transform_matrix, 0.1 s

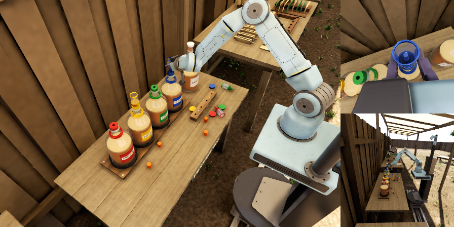R 734 24 320, 85 -15 -50, -17 -99 0, 35. Base. Camera 149 845 1050, 39 -55 -74, -83 -55 -3
matrix: 0.497 -0.167 0.852 0.734 -0.082 -0.986 -0.146 0.024 0.864 0.003 -0.503 0.320; gripper: 0.035
base: 0.000 0.000 0.000

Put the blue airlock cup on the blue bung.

matrix: 0.497 -0.167 0.852 0.734 -0.082 -0.986 -0.145 0.024 0.864 0.003 -0.503 0.305; gripper: 0.021
